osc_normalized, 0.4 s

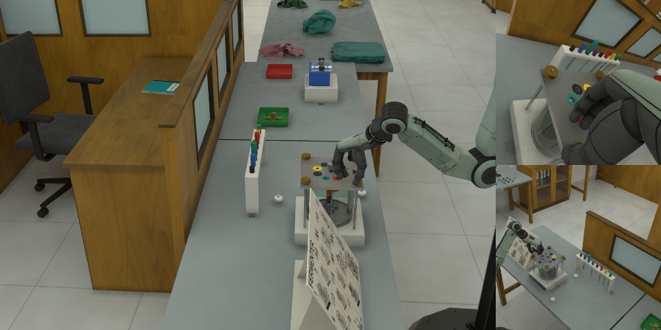R 477 -197 248, 0 -1 -100, 28 -96 1, 34, tips 20 30 149, 31 83 150, 8 83 150, -13 48 79. Base. Camera 1325 1107 1151, -32 -81 -49, -92 39 -3

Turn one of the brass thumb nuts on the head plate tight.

[0.113, -0.069, 0.160, -0.001, -0.003, 0.358, 0.38, 0.000, 0.000, 0.000, 0.000, 0.000, 0.000, 0.000, 0.000, 0.000, 0.000, 0.000, 0.000, 0.000, 0.000, 0.000]
